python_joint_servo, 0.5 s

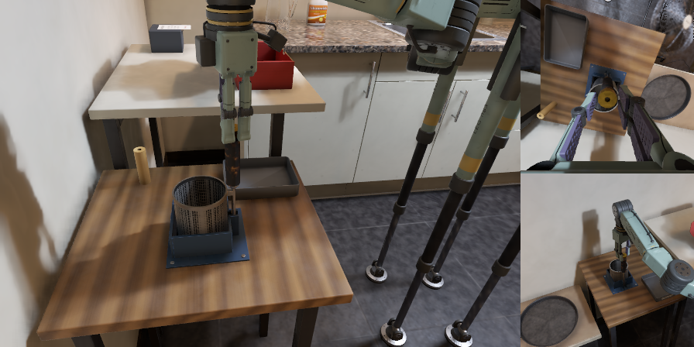R joints -72 109 87 56 -105 -103 -12, 694 427 241, 0 0 -100, -44 90 0, 36. Torso joints 618. Base. Camera 627 925 479, 3 -83 -55, -100 -6 3
arm.servo_j([-1.261, 1.906, 1.514, 0.984, -1.828, -1.797, -0.214])
arm.gripper.move(0.036)
torso.move(0.618)
base.move(0.000, 0.000, 0.000)

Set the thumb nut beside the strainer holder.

arm.servo_j([-1.260, 1.881, 1.470, 0.990, -1.778, -1.819, 0.451])
arm.gripper.move(0.022)
